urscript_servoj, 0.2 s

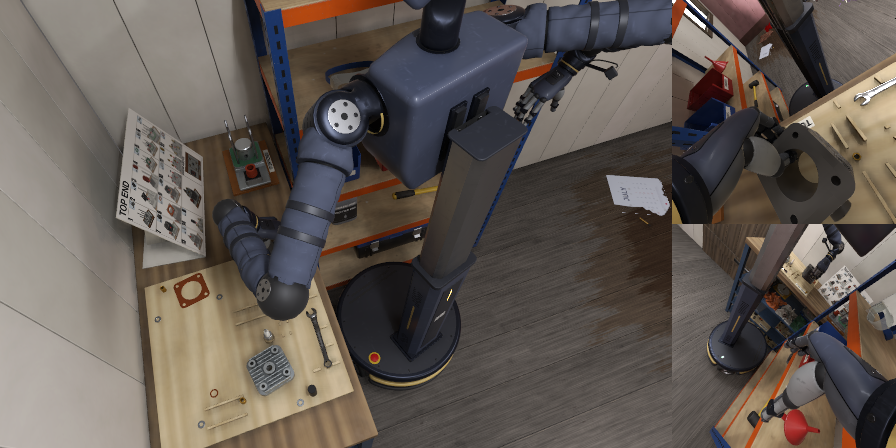R joints 72 143 -118 115 123 -70 -132, 17 -465 242, 0 0 -100, 13 99 0, 96, tips 15 -12 123, 21 106 124, 4 106 125, -13 107 122, -28 104 102. L joints -53 47 25 119 78 -79 -103, 168 385 118, 3 15 -99, 21 97 15, 14, tips 21 -34 124, 20 -64 125, 2 -61 125, -12 -56 121, -28 -61 110. Torso joints 931. Base. Camera -428 561 1135, 46 -30 -83, -59 -81 -4
servoj([1.2573, 2.4968, -2.0562, 2.0152, 2.1548, -1.2186, -2.3010]) # right
rq_move(0) # right
set_thumb([0.015, -0.012, 0.123]) # right
set_index([0.021, 0.106, 0.124]) # right
set_middle([0.004, 0.106, 0.125]) # right
set_ring([-0.013, 0.107, 0.122]) # right
set_little([-0.028, 0.104, 0.102]) # right
servoj([-0.9303, 0.8121, 0.4312, 2.0845, 1.3581, -1.3769, -1.7944]) # left
rq_move(219) # left
set_thumb([0.021, -0.034, 0.124]) # left
set_index([0.020, -0.064, 0.125]) # left
set_middle([0.002, -0.061, 0.125]) # left
set_ring([-0.012, -0.056, 0.121]) # left
set_little([-0.028, -0.061, 0.110]) # left
set_torso([0.931])
set_base([0.000, 0.000, 0.0000])

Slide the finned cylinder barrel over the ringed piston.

servoj([1.2599, 2.4943, -2.0587, 2.0091, 2.1559, -1.2204, -2.3046]) # right
servoj([-0.9253, 0.7657, 0.5030, 2.1433, 1.3453, -1.3928, -1.6306]) # left
rq_move(255) # left
set_thumb([0.023, -0.087, 0.085]) # left
set_index([0.020, -0.031, 0.108]) # left
set_middle([0.005, -0.044, 0.117]) # left
set_ring([-0.011, -0.052, 0.119]) # left
set_little([-0.027, -0.060, 0.110]) # left
set_base([0.000, 0.000, 0.0002])
